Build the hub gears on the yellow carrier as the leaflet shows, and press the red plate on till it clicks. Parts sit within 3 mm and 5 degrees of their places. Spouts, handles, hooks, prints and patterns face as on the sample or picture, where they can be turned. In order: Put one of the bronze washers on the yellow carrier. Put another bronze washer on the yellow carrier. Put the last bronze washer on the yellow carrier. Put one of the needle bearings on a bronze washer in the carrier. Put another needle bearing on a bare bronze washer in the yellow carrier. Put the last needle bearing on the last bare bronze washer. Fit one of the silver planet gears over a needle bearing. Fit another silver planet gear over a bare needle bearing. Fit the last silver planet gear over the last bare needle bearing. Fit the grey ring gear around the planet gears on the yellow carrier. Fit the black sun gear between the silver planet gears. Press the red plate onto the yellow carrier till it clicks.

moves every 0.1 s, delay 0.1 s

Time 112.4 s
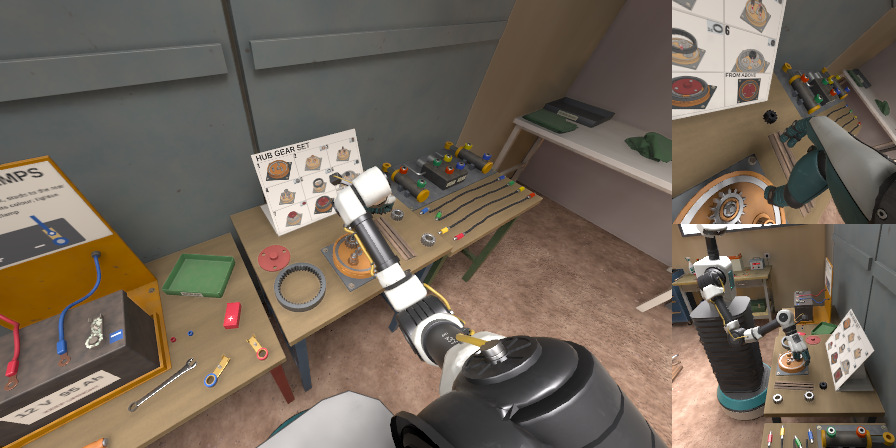C546 R534631391501600499542500591066t515506624i524588625m506588625r490540566l478539559e550614300

R539499534501485500500
R540499535501485500500
R538504533501486500500
R535512530501487500500
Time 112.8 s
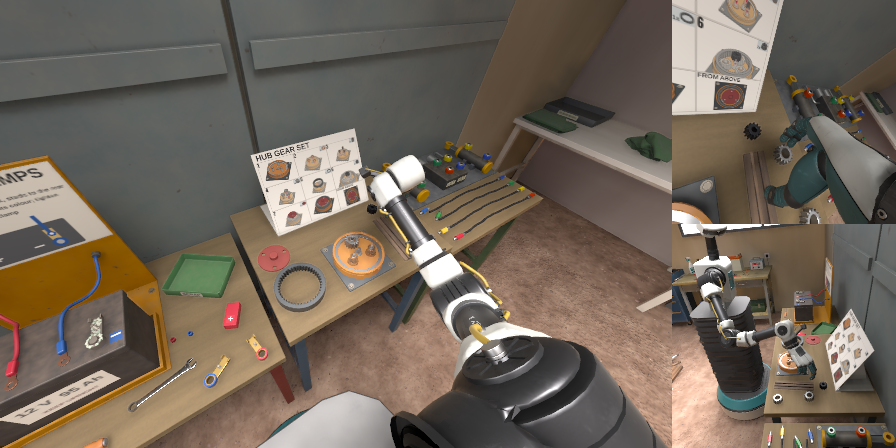C546 R550631406500600499522501598066t515506624i524588625m506588625r490540566l478539559e564604306

R526519522501490500500
R513521511501495500500
R504517503501498500500
R500508499
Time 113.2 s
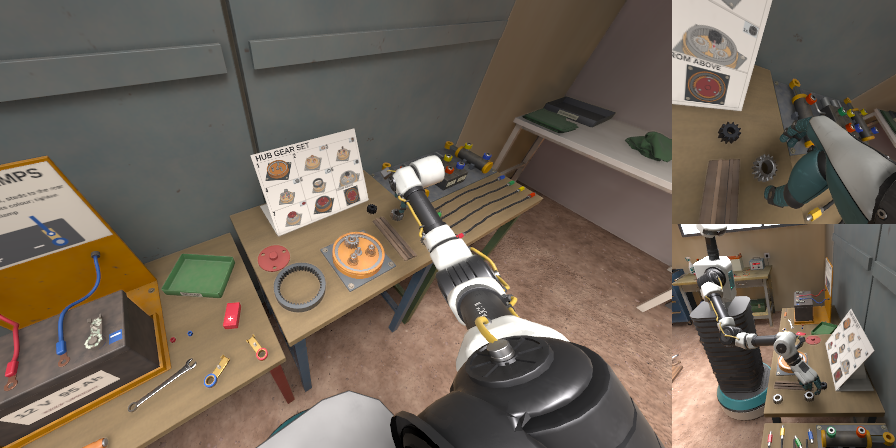C546 R561638416500600499508501600066t515506624i524588625m506588625r490540566l478539559e565598311

hold
hold
hold
R499504498t500506500i500495500m500495500
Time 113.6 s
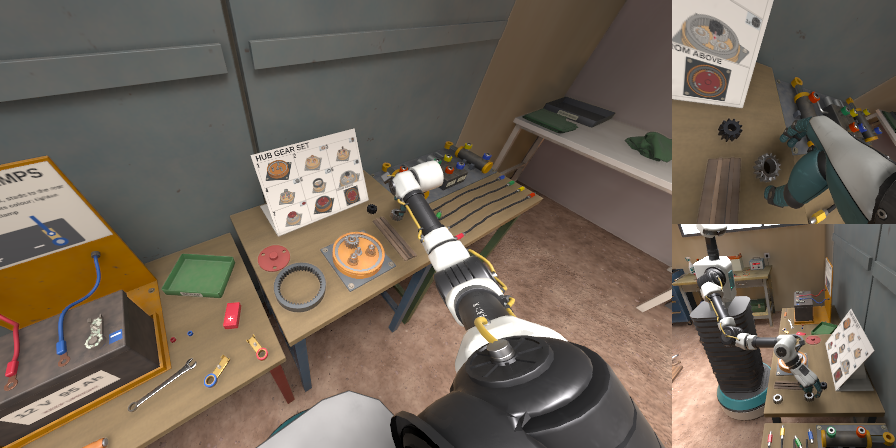C546 R561641416500600500507500600066t515506624i524588625m506588625r490540566l478539559e564599311

R499510498
R499514498t500506500m500495500
R499514499t500505500i500495500m500495500
R500513499t500504500i500495500m500495500
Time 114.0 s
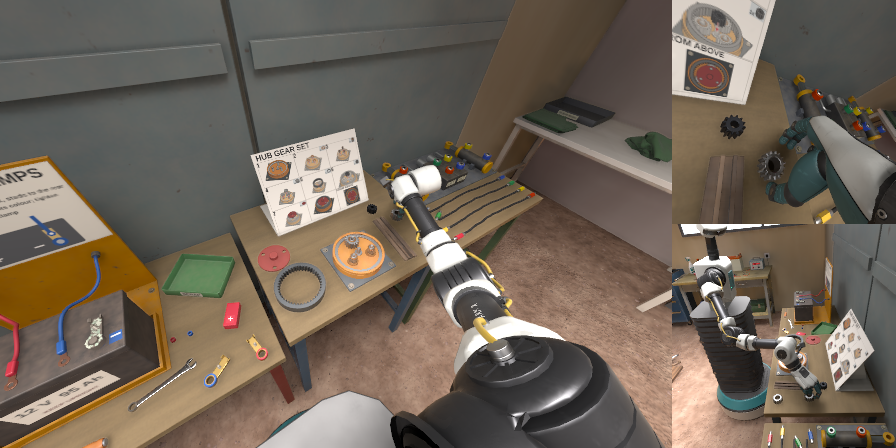C546 R561645416500600500507500600057t515511624i524583625m506583625r490540566l478539559e563600311

R500511498t500504500i500495500m500495500
R500507498t500504500i500495500m500495500
R500504498t500504500i500495500m500495500
Rt500504500i500495500m500495500
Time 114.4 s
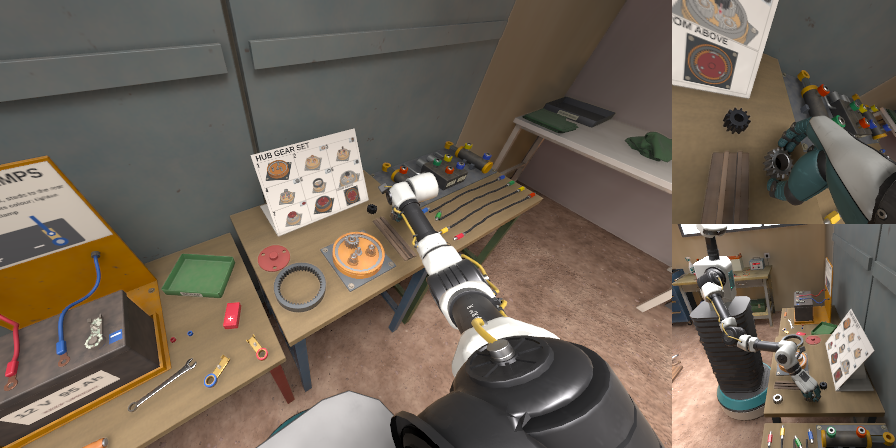C546 R561650416500600500507500600046t515516624i524577626m506577625r490540566l478539559e561601310

Rt500503500i500495500m500496500
Rt500500501i500499500m500500501
Rt501511499i499495499m500496499r500500499l501500499
Rt502522495i499490498m500491497r500500497l501500497
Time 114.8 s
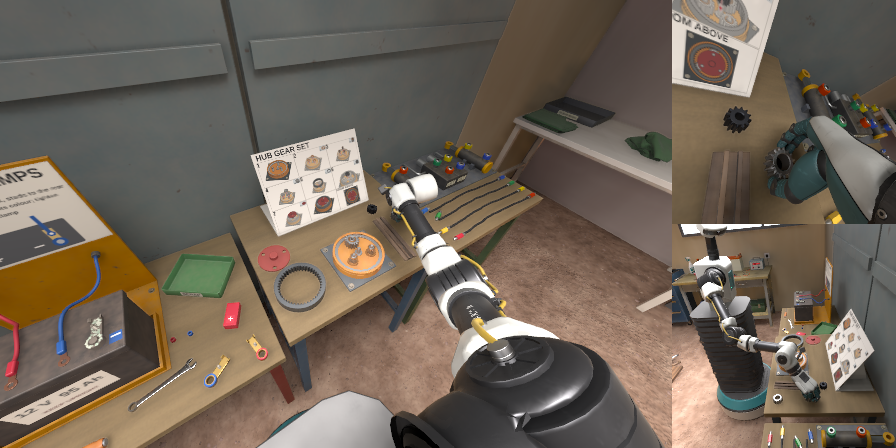C546 R561651416500600500507500600041t515517624i524574626m506573625r490540566l478539559e561601310

hold
R499494499t501520495i499488498m500489497r500500497
R499490499r500500497l500500498
R500483499t501520495i498487497m499488497l500500498
